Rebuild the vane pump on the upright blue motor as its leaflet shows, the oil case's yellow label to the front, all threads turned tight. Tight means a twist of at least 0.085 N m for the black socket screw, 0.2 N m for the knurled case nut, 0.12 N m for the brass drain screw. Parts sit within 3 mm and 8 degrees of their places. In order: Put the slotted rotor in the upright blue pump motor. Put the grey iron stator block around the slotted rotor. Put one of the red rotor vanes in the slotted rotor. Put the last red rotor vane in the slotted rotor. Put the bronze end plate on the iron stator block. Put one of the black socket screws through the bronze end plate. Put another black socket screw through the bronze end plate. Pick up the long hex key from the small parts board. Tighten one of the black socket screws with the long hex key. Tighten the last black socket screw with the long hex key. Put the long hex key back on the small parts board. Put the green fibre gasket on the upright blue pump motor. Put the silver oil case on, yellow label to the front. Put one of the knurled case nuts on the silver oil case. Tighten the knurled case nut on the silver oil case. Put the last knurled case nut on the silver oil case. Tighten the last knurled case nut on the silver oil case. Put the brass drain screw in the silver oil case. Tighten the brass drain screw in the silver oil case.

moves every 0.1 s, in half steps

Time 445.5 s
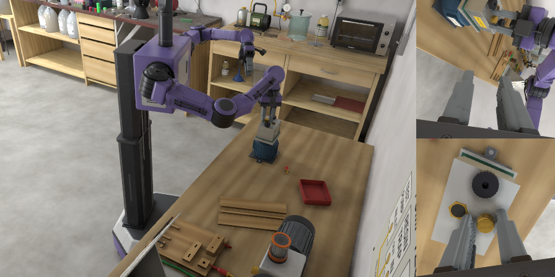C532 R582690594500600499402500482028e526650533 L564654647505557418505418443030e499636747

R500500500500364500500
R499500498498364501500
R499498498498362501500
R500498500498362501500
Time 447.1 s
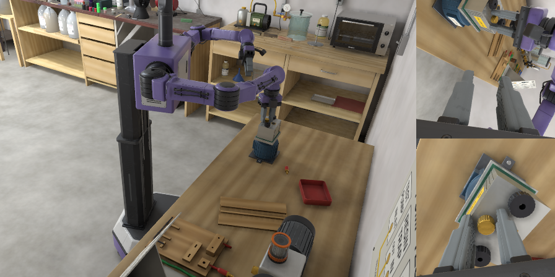C532 R581690594500600500594500534028e527632530 L563654647505557418505418443030e499636747

R502498499498362501500
R500500500498364501500
R498500501500366500500
R498498501501380502500
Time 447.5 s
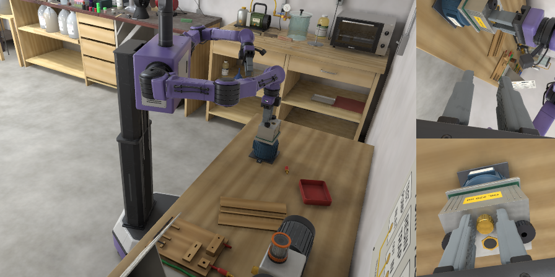C532 R582690594500600499548501587028e527628531 L564654647505557418505418443030e499636747

R499500498500400500500
R502500499500436500500
R500500500500468500500
hold
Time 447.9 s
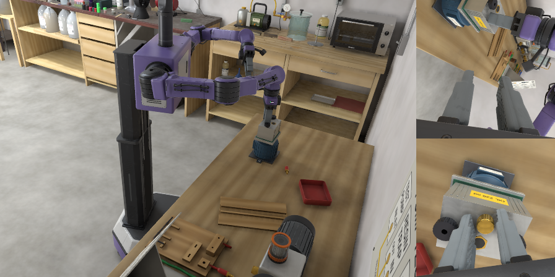C532 R582690594500600500503500600028e527626531 L564654647505557418505418443030e499636747

hold
hold
R500500500500500500483
hold
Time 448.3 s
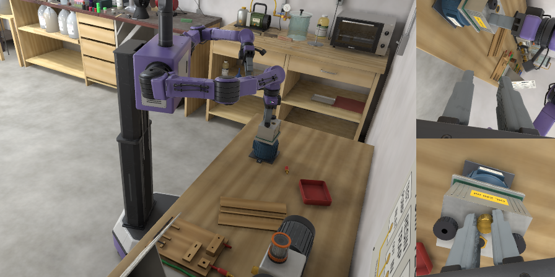C532 R582690593500600499503501600018e527625531 L563654647505557418505418443030e499636747

R500500500500500500500
hold
R500500500500516500492
R500500500500546500500
R500500500500580500500
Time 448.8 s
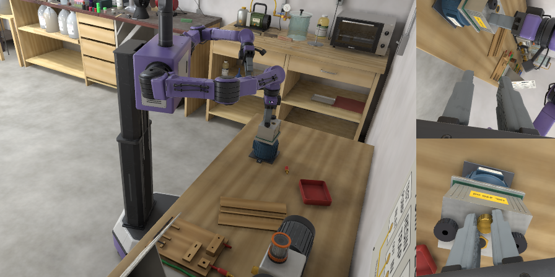C532 R582690593500600499512501599018e527626531 L563654647505557418505418443030e499636747

R500500500500610500500e502518499
R500500500500626500500
R500500500502634499500
R500500500502636499500
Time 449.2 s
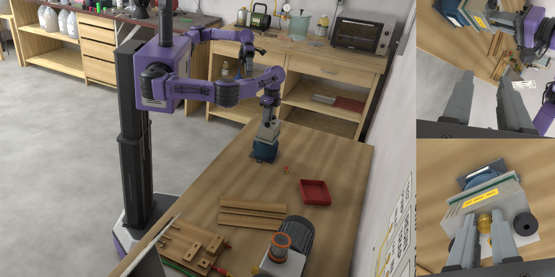C532 R582690593500600499574501568018e527629531 L564654647505557418505418443030e499636747

R500500500502638499500
R500500500500638500500e500528497
R500500500500638497500
R500500500500638497500
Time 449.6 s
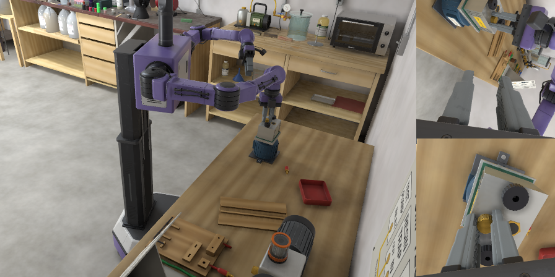C532 R582690593500600499600500492018e527633530 L564654647505557418505418443030e499636747

R498500501500636497500
R498500501502636499500
R498500501502636499500
R498500501502638499500
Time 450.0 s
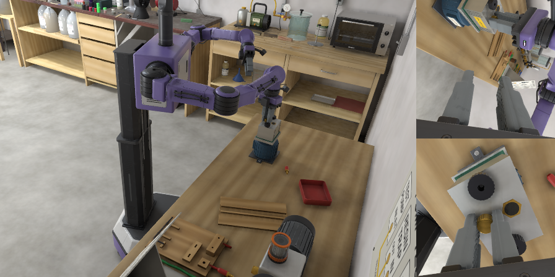C532 R582690593500600499569500428018e527636530 L564654647505557418505418443030e499635747

R500500500499638498500
R500500500500638500500e501534507
R500500500500636500500
R500500500500638497500
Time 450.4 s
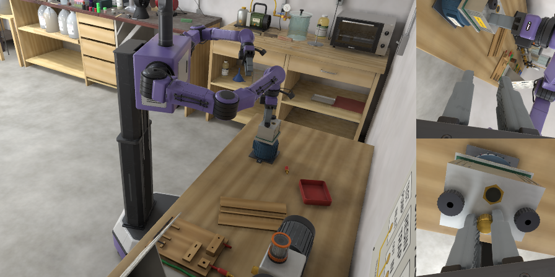C532 R582690593500600499484499401018e527642531 L563654647505557418505418443030e499636747

R500500500500638497500
R498500501500638497500
R498500501502638499500
R498500501500638500500
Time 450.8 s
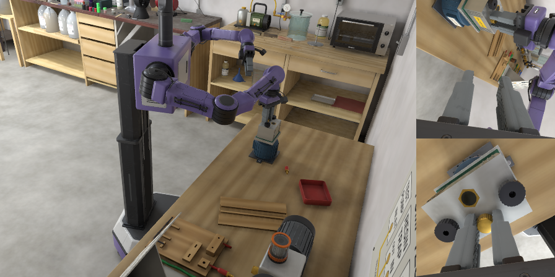C532 R582690593501600499417500445018e526646532 L564654647505557418505418443030e499636747

R500500500500638500500
R500502500502638499500
R500502500502640499500e495538512
R500502500502630499500
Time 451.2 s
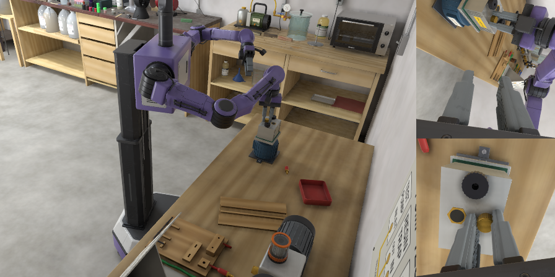C532 R582689594501600499403501524019e526652533 L564654647505557418505418443030e499636747

R500502500500616500500
R500502500500584500500
R499502498500548500500
R499502498500518500510
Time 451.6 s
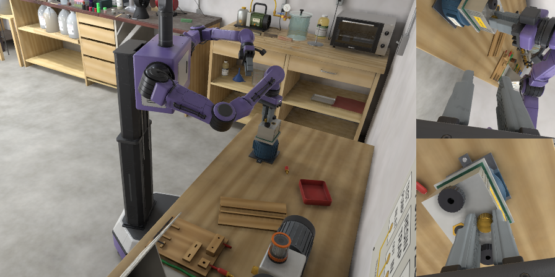C532 R582690594500600499429501570018e525656535 L564654647505557418505418443030e499636747

R497502500500504500509
R500500500
hold
R500498500500484500500
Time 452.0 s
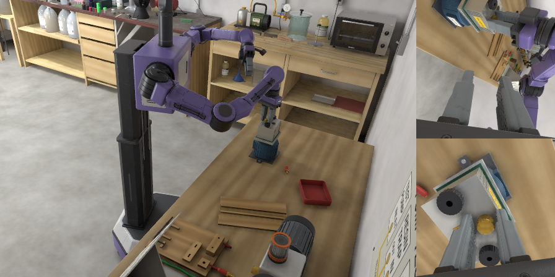C532 R582690593500600499432501573027e525656535 L564654647505557418505418443030e499636747

R500500500500454500500
R500500500500420500500
R500500500498390501500
R500498500498372501500
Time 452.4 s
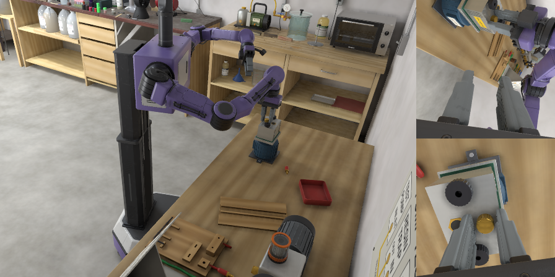C532 R582690594500600499409501541027e526653534 L564654647505557418505418443030e499636747

R500500500498364501500
R500500500501362502500
R500500500501362502500e501474489
R499498498501362502500
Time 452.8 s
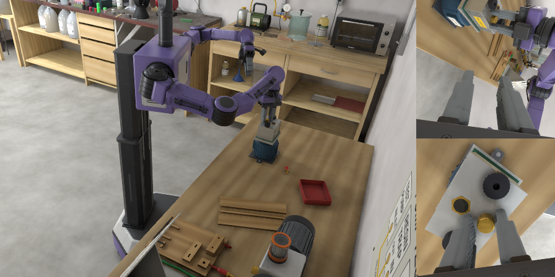C532 R582690594500600499408500461027e526647532 L564654647505557418505418443030e499636747

R499498498500362500500
R500498500500362500500
R500500500500362500500
R500500500498362501500
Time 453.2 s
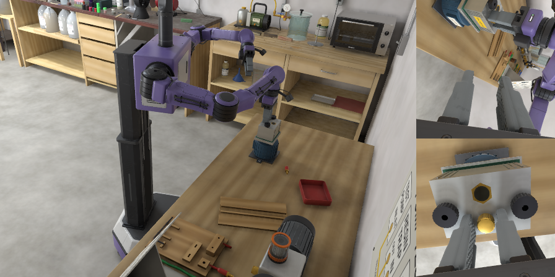C532 R582690594500600499467499406027e527642531 L563654647505557418505418443030e499636747

R500500500498362501500e502476499
R500498500500362500500
R500500500501362502500
R499498498501362502500
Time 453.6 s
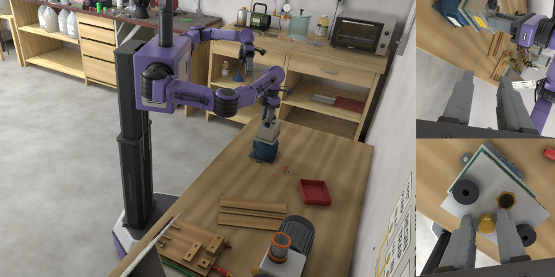C532 R582690594500600499548499412027e527637530 L564654647505557418505418443030e499636747

R499500498498362501500
R500498500500362500500
R500500500500362500500e501480502
R500500500501362502500
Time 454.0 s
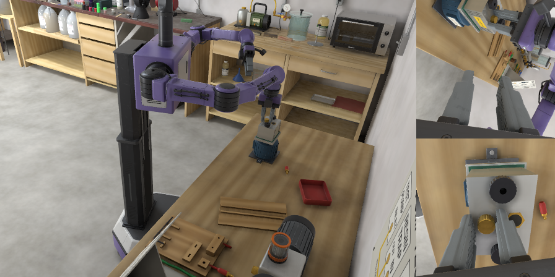C532 R582690594501600499597499476027e527633530 L564654647505557418505418443030e499636747

R500500500498362501500
R500500500498370501500
R500498500498386501500
R500500500501416502500
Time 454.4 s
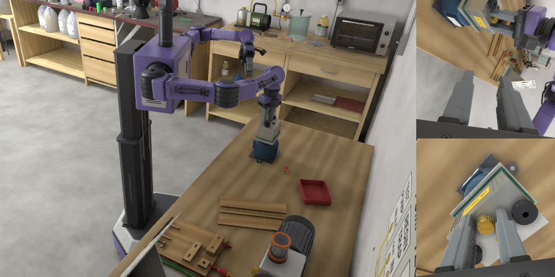C532 R582690594500600499586500552027e527629531 L564654647505557418505418443030e499636747

R500498500501452502500
hold
hold
hold
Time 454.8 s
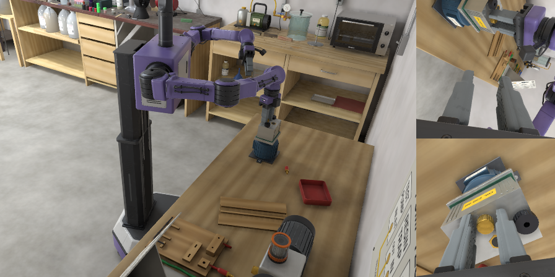C532 R582690594500600499573500569027e527628531 L564654647505557418505418443030e499636747

R500500500500502500473
hold
hold
hold
R500500500500504500500
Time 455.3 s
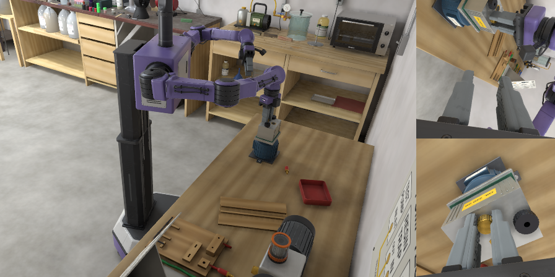C532 R582690594500600499573500568017e527628531 L563654647505557418505418443030e499636747

R500500500499528498500
R500500500499558498500e499516496
R500500500500590500500
R500500500502612499500
